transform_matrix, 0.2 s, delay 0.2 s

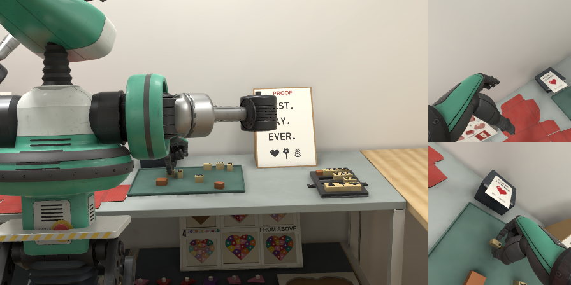R 538 -199 30, 0 0 -100, 99 -12 0, 10, tips 15 28 124, 16 64 125, 6 43 74, -10 40 66, -21 39 59. L 587 51 401, 0 0 -100, -100 0 0, 96, tips 15 12 123, 21 -106 124, 4 -106 125, -13 -107 122, -28 -104 102. Base. Camera -1196 -367 551, 97 2 -25, 1 -100 -4
right matrix: 0.121 0.993 -0.004 0.538 0.993 -0.121 0.000 -0.199 -0.001 -0.004 -1.000 0.030; gripper: 0.010; thumb: 0.015 0.028 0.124; index: 0.016 0.064 0.125; middle: 0.006 0.043 0.074; ring: -0.010 0.040 0.066; little: -0.021 0.039 0.059
left matrix: 0.000 -1.000 0.002 0.587 -1.000 0.000 -0.004 0.051 0.004 -0.002 -1.000 0.401; gripper: 0.096; thumb: 0.015 0.012 0.123; index: 0.021 -0.106 0.124; middle: 0.004 -0.106 0.125; ring: -0.013 -0.107 0.122; little: -0.028 -0.104 0.102
base: 0.000 0.000 0.000

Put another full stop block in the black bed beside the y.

right matrix: 0.120 0.993 -0.004 0.538 0.993 -0.120 0.000 -0.199 -0.001 -0.004 -1.000 0.030; gripper: 0.002; thumb: 0.014 0.034 0.124; index: 0.016 0.056 0.126; middle: 0.006 0.044 0.074; ring: -0.009 0.040 0.066
